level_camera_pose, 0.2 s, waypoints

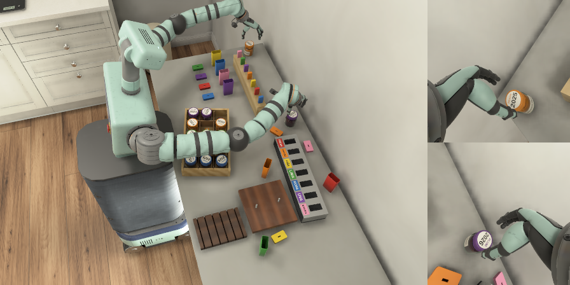R 358 1198 1002, 0 100 0, 76 0 65, 63, tips 12 2 105, 18 78 106, 3 77 105. L 197 1196 1474, 0 100 0, -100 0 0, 71, tips 13 2 104, 18 -81 106, 3 -81 106. Base. Camera 2158, 0 82 57, 100 0 0
R590799501500600500576500565063t500500500i500500500m500500500 L549799619500600500400500500071t500500500i500500500m500500500 B500500500

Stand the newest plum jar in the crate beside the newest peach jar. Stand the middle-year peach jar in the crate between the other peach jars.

R590803501500600500576500565056t500504500i500497500m500495500 L548803619500600500400500500061t500493501i500503500m500504500
